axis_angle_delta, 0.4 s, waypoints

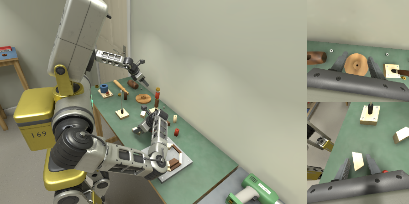R 333 124 34, -43 48 -76, 74 67 0, 46. L 471 461 135, 60 10 -79, 17 -99 0, 58. Base. Camera 134 -601 780, 29 75 -59, 95 -32 7

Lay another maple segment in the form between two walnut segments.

right position: -0.2 0.3 -0.7; rotation: -0.86 -0.36 -0.37 0.1
left position: 0.0 0.0 0.0
base: 0.0 0.0 0.0
